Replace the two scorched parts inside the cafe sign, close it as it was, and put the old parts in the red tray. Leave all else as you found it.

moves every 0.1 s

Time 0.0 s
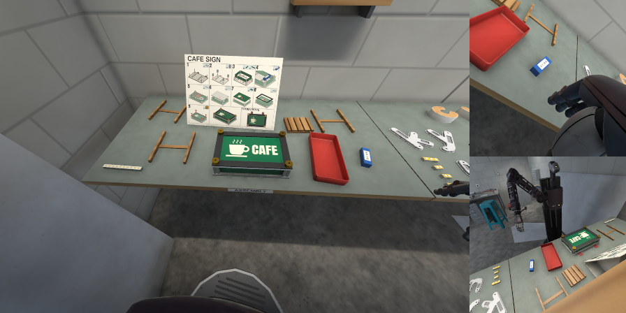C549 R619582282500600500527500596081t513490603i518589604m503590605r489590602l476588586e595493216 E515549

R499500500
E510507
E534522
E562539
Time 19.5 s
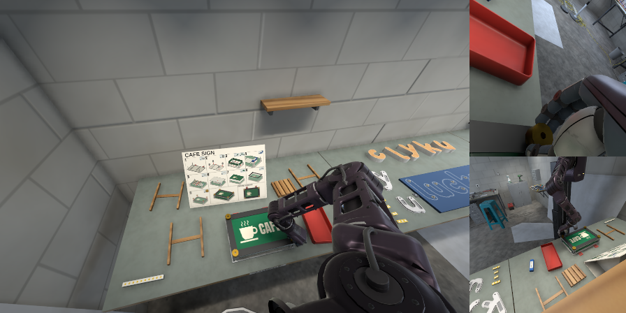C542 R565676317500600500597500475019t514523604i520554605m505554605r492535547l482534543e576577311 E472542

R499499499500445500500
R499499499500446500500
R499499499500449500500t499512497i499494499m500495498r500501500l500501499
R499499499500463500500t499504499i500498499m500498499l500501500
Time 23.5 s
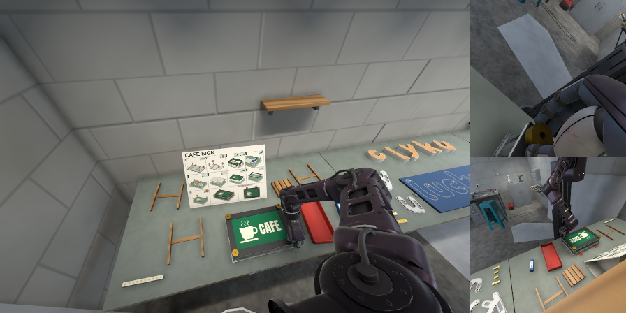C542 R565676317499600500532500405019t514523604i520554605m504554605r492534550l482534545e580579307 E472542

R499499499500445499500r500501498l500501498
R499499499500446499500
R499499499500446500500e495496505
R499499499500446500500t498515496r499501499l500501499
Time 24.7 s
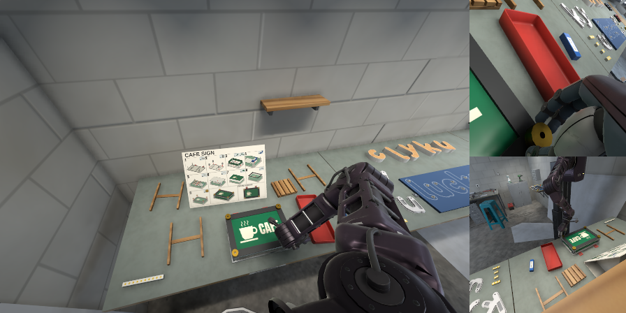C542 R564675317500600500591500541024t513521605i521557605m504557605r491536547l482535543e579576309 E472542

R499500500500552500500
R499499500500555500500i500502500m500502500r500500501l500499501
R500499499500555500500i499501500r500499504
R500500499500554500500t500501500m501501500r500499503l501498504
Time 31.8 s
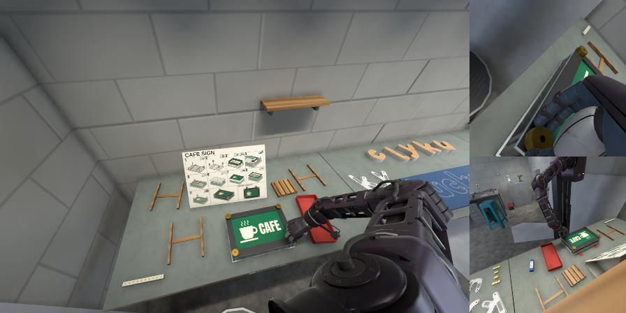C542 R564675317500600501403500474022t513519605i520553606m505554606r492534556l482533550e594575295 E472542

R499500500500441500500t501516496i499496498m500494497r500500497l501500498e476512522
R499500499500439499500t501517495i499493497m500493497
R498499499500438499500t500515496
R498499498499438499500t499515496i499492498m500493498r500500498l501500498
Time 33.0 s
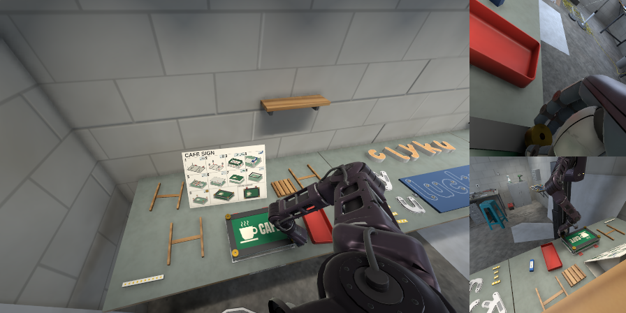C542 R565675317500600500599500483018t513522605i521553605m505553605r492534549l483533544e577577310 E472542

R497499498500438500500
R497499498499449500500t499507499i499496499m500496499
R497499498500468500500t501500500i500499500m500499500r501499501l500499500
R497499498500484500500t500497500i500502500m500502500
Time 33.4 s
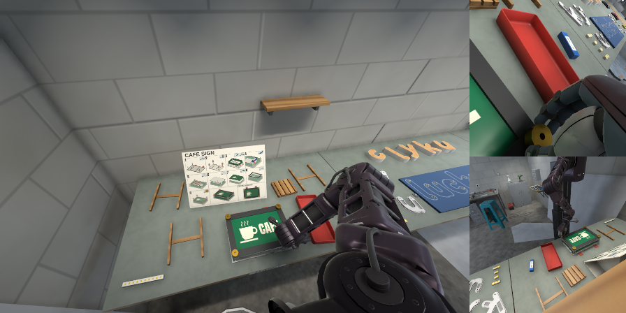C542 R564675317500600500587500550020t514522605i521554606m505554606r492534548l482534544e580576308 E472542

Rt500496500i500504500m500504500
hold
R498500499500499500500t500499500
R499500499
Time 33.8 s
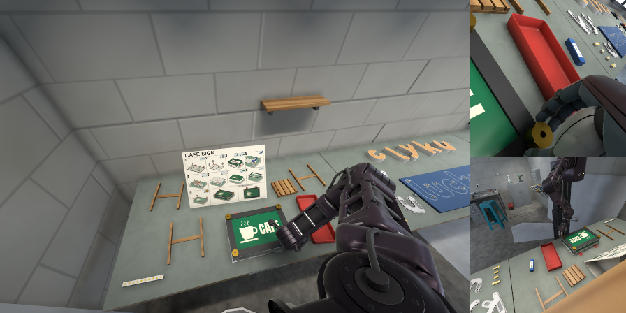C542 R564675317500600500584500554027t514518605i521558606m505558606r492533549l482533544e580576308 E472542

hold
R499500499500512500500m500500499
R499500499500533500500
R499499499500548500500
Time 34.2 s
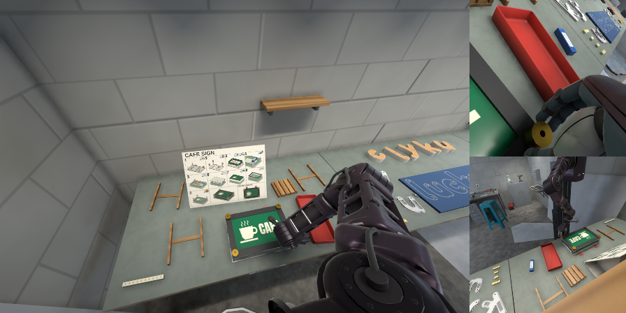C542 R564675317500600500594500535027t514519605i521558606m505558605r492533549l482533544e579577309 E472542

R499499499500554500500
R499500500500555500500e494501504
R499500499499554500500
R499499499499554500500i500501500m500501501r499500501l501500501
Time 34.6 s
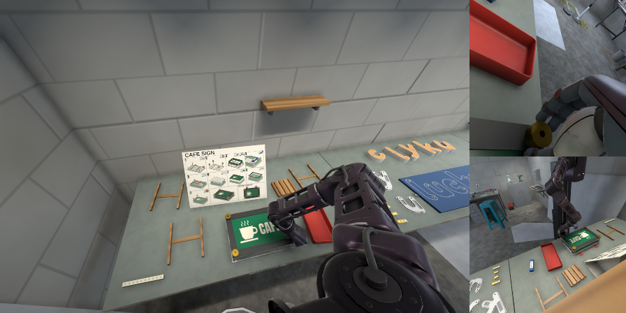C542 R564675317500600500591500458027t514519605i521558606m505558605r492533549l482533544e577578310 E472542

R500499499500554500500t499500500r499500502l500500503
R499500499500554500500i499501500m500501500
R499500498500554500500r500501503l500501503
R499499498500554500500r500501503l500500503
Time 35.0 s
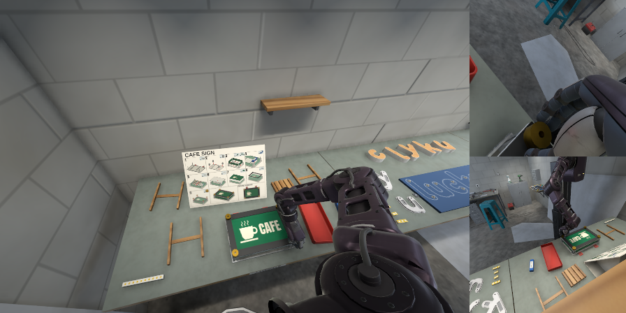C542 R564675316501600500533500406028t513519605i520559606m505559605r492533551l482533547e579579308 E472542

R499499499500554501500t500501500l500500503
R499499499500554501500r500500502
R500500499500554500500r500500502
R500500498500554500500
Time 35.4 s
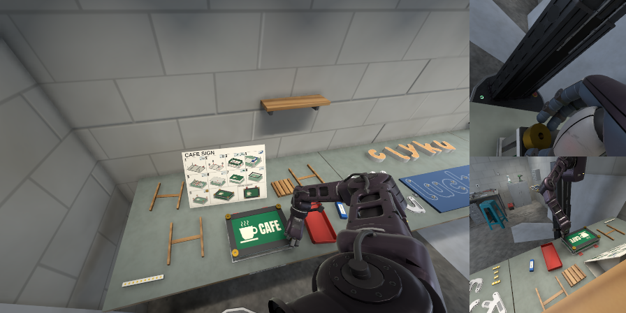C542 R564675317500600500464500407028t513519605i520559606m505559605r492534554l482533549e586579302 E472542

R499499498500553501500
R499499498501554501500t500506500i500494500m501495500
R499499498501554500500t500501500
R499499498500544500500i500493500
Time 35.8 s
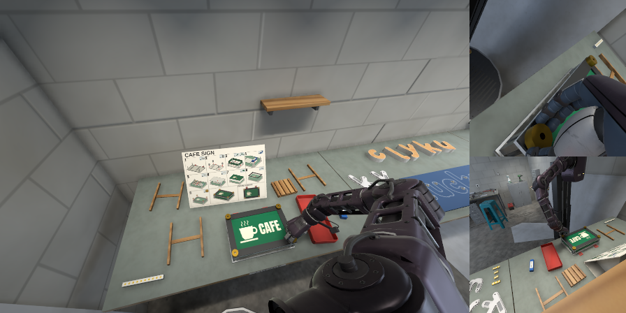C542 R564675317500600500405500470023t512521605i520555606m505556605r492534555l482533550e595574295 E472542

R499500497500527500500i500498499m500495500
R498500498500502500500t501506499i500497499m500498499
R498500499500472501500t501512497i499495498m499496498r500500499l501500499e489506512
R499500500500452501500t501517496i499492498m499494497r500500497l501500498
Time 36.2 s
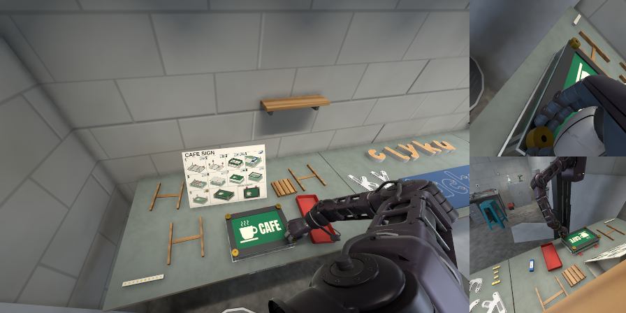C542 R564675317500600500403500476020t513521605i520552605m505554605r492534555l482533550e595574295 E472542

R498499500500445500500t500517496
R498499500500444499500m500494498l501500498
R497499500500444499500t498515496r500500498l500500498
R497499500500444500500r500500498
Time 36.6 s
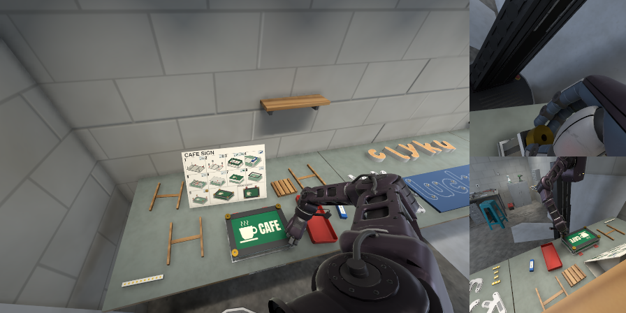C542 R564675316500600500449500414018t515522605i520552605m505554605r492534552l483533547e586578302 E472542

R497499499500444500500r500500498l500500498
R496499499500444499500
R496499499499444499500t497515495r500500498l500501498
R496499499499444500500e485497512
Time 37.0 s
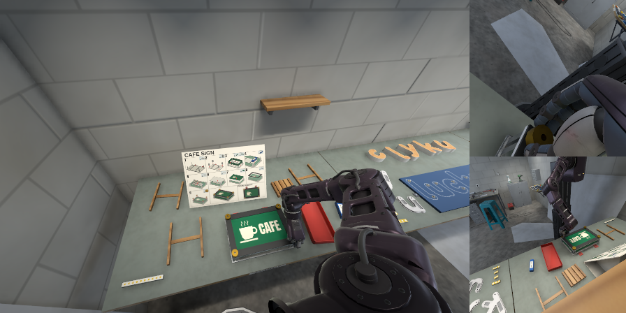C542 R565675316500600501516500401018t515522605i520552605m505554605r492534550l482533545e580579307 E472542

R496499498500443500500e485494513
R496499498500444500500t495515496r500501498l500501499e489494510
R497499498500443500500e493496506
R497499497499444500500
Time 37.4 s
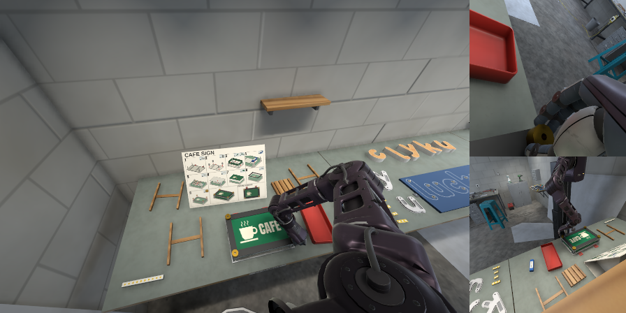C542 R565675317500600501588500452018t514523605i521552606m505555605r492535548l482535544e576577311 E472542

R497499496499444500500
R497499496500444500500
R498499496500444500500t496514495i498492497r499501499l500500499
R498499496500454500500t498507498i499496499m500496499r500501500
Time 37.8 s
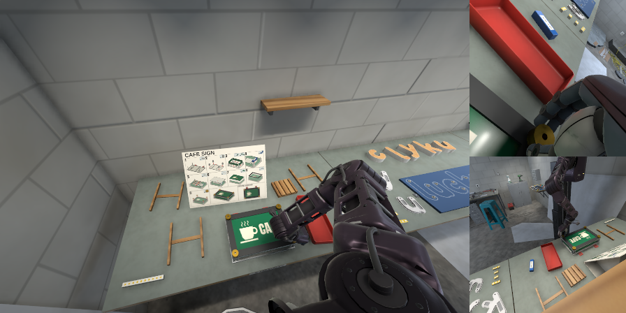C542 R564675317500600500595500530018t513524605i521552606m505556605r492535547l482535543e577576310 E472542

R499499496499470500500t501500500i501500500m500499500r500499500l500500501
R499499496499498500500t501498500i500502500m500502500r500499500l500500501
R499500497500531500500t500496500i500504500m500504500
R499500498500552500500t499496500
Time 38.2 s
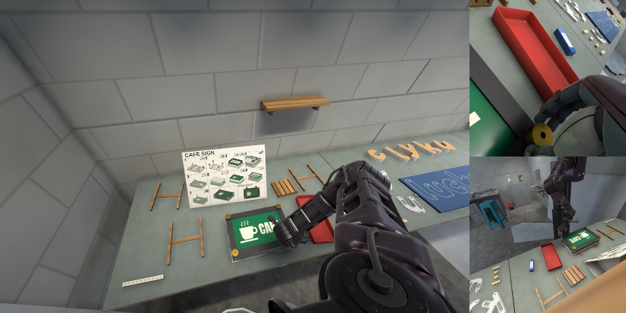C542 R564675317500600500594500534023t514521605i521556606m505558606r492534547l481535544e578576310 E472542

R499499499500560500500
R499499499500561500500i500501500
R499500498500561500500i500503500m500500499r500500502l500500501
R499500498500560500500t500501500i499502500r500500503l501499503
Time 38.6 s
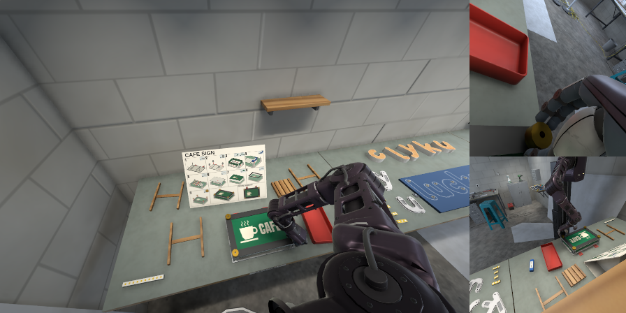C542 R565675317500600500586500449028t513518605i521558606m505560606r492534548l481535544e577578310 E472542

R499499499500561501500t499501500m500499500r500499506l500500503e505501497
R499499499500560501500l501499504
R498499499500561501500
R499500498500561500500r500500502l501499502
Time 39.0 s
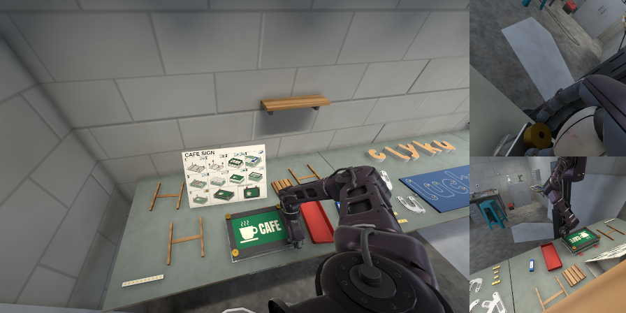C542 R564675317500600500514500401028t513519605i520560606m505559606r492533553l482534548e580578307 E472542

R499499498500560500500l500499502
R499499498500559501500r500500501
R500499498500560501500r500500501
R500500498500561501500t500501500i500493500m500494500
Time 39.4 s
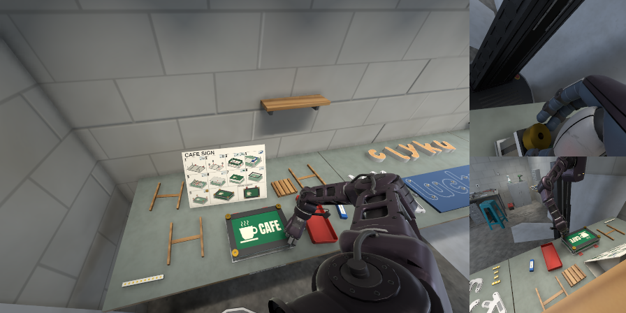C542 R564675317500600500432500427028t512519605i520560606m505559606r492533555l482533550e589577300 E472542

R499499498500560501500
R499499498500549500500i500493500m500494500
R500499498500531500500i500493500m500494500
R499499498500514500500t501505499i499496499m500497499
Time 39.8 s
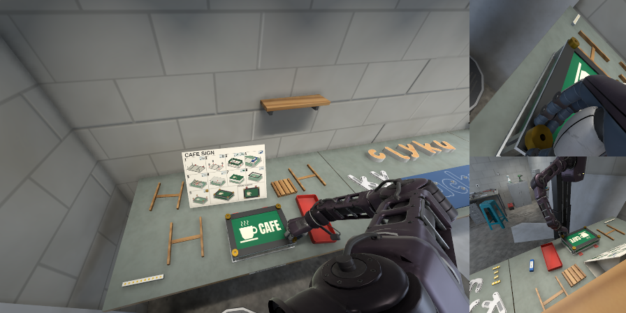C542 R564675317500600500401500488022t512519605i520553606m505554606r492533555l482533550e596573294 E472542

R499500499500505500500t501511497i499494497m500495497r500501499l500500499
Rt502516496i498493497m500493496r500500497l501500498
Rt502516496i499492497m499492496
Rr500500498l501501498
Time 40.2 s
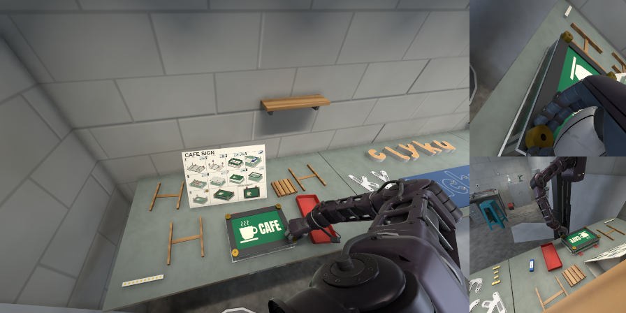C542 R564675317500600500400500493019t512522604i520552606m505554605r492533553l482533548e597572293 E472542

R498499499500487500500r500500498l501500498
R498499499500466500500m500492497r500500498
R498498499500451500500r500500498l500500498e482509518
R499498499500446500500
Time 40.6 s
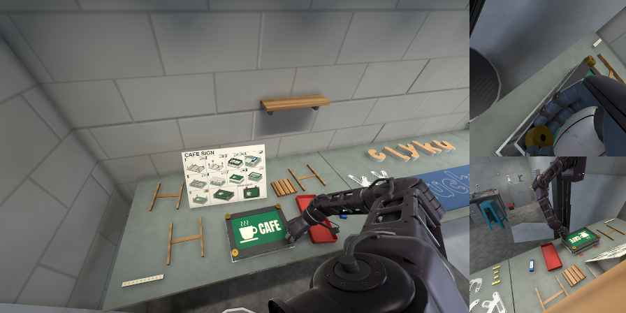C542 R564675317500600500412500453019t514521604i521552605m505553605r492533551l483533546e592575297 E472542

R498498499500445500500t499515496r500500498l500500498
R498498499500444499500
R498498499500445499500
R498498499500444500500m500494498r500501499l500501499
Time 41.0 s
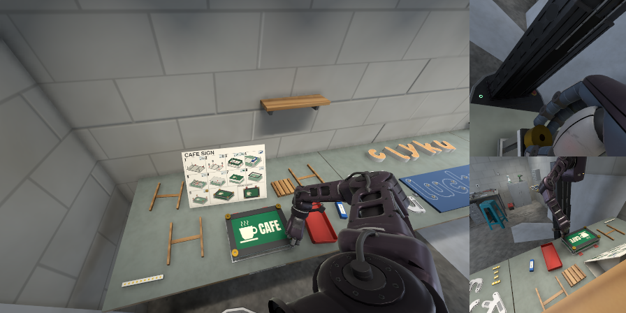C542 R564675316500600500462500407018t514521605i521552605m505553605r492533549l482533544e584578304 E472542

R498498499499444500500e482500514
R498498499499444500500
R497499499500444500500
R497499499500444500500t497515496m500493497r499501499l500501499
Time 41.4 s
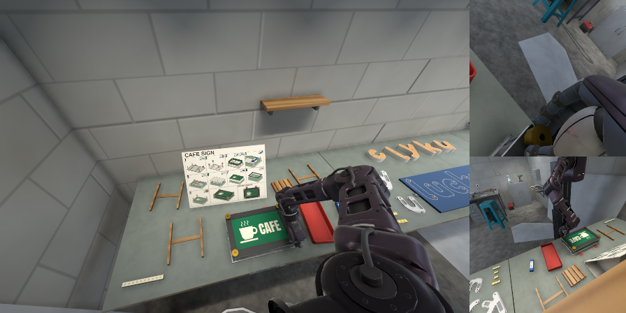C542 R565675316500600500549500413018t514522604i521552606m505553606r492534548l482534544e578578309 E472542

R497498499500444500500
R497498499500444500500
R497499498500445500500e498496503
R497499498500445500500t498514496m500492496r500501499
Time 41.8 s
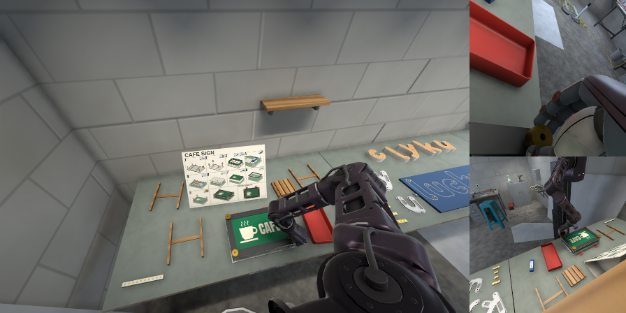C542 R565675317500600500597500476018t513522604i521552606m505554606r491535548l482535543e576577310 E472542

R497499497500445500500
R498499497500445500500
R498499497500454500500t500507499i499496499m500495499
R498500496499470500500t501500500i500501500m500500501r500499500
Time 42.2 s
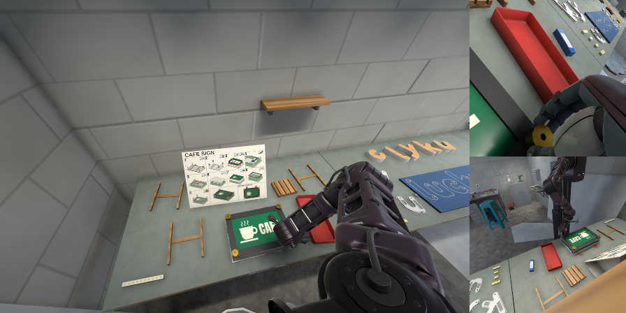C542 R564675317500600501588499548019t512522604i521552606m505554606r491536547l482535543e579576309 E472542

R498500497499498500500t500498500i500502500m500502500
R498500497500530500500t500496500i500504500m500504500
R499501498500552500500t500496500
R499500499500559500500t500498500
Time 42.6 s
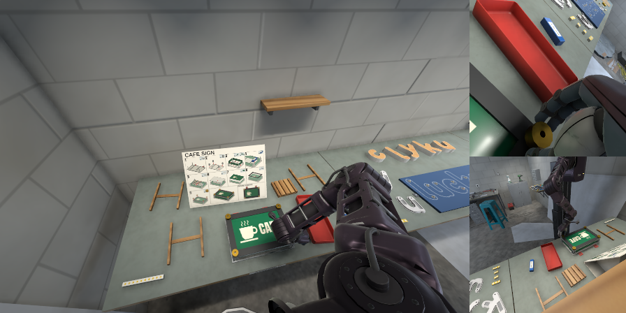C542 R564675317500600500595500530025t512520605i521557606m505558606r492535547l482535543e578577309 E472542

R499499499500560500500
R499500498500559500500t500501500i500502500m500502500r500500501e495500503
R499500498500559501500m500501499r500500503l500499503
R499499499500559501500i499502500r500499503
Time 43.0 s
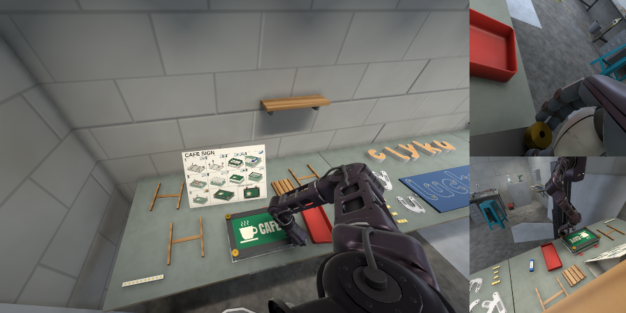C542 R564675317500600501577500436028t512519605i521559606m505560606r492535548l482535543e577578310 E472542

R499499499499559500500r500499505l501498503
R499499499499559500500l500499503
R499499498500559501500l500500503
R499499498500559501500r500500502
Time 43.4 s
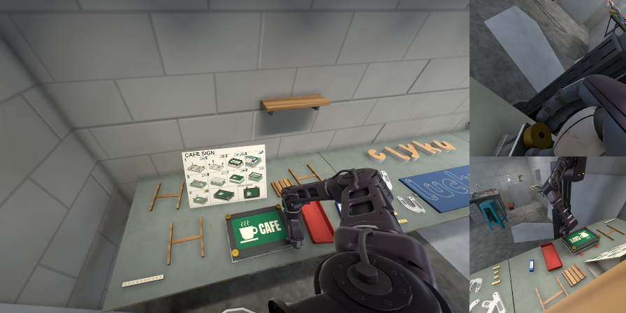C542 R564675316500600500501500400028t512519605i520560606m505560605r492534553l482533548e581579306 E472542

R499499499500559500500r500500502
R499500499500559500500l501500501
R500500498500558500500t500505500i500493500m500495500r500500502l501499502
R499499498501559501500
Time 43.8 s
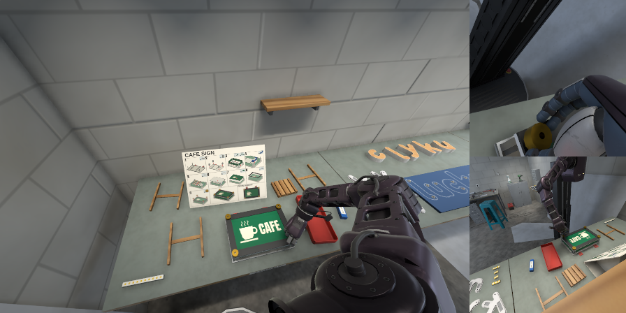C542 R564675317501600500431500427028t512519605i520559606m505560605r492534555l482533549e590577299 E472542

R499499498501549501500t500501500i500493500m500495500
R500499497500530500500i500494500m500494500
R498499497500501500500i499498499m500497500
R498499499500469500500t501508498i499495498m500497498r500500499l500500499e488505512
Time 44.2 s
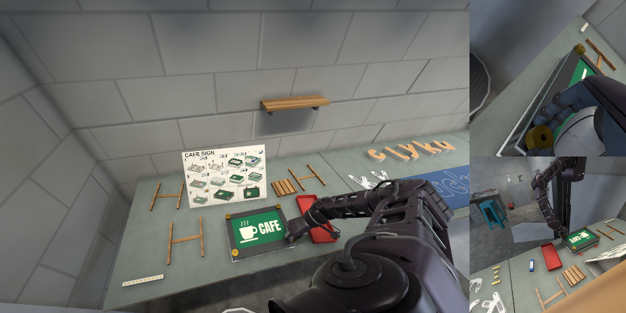C542 R564675317500600500404500473022t512519605i521553606m505554606r492534556l482533550e595574295 E472542

R499499499500448500500t501515496i499494497m500496497r500500498l500500498
R499498500500441500500t500519495i499492498m500494497r500500497
R498498499500440500500l501500498
R497498499500439500500r500500498l501500498
